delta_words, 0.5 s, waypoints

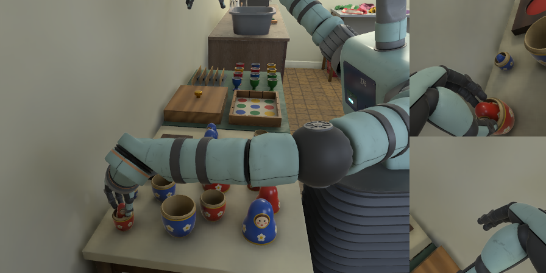R 3 103 979, 0 100 0, -100 0 1, 81, tips 13 -10 103, 18 89 104, 3 90 105. L -184 452 498, -2 100 0, 70 1 -71, 28, tips 13 -19 104, 20 -59 105, 5 -59 105. Base. Camera 508, -1 49 87, 100 1 0

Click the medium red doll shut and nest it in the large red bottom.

R right 0 L right 12 up 30 away 6 cw 1 open 17t500509500i500492500m501492500 B500500500
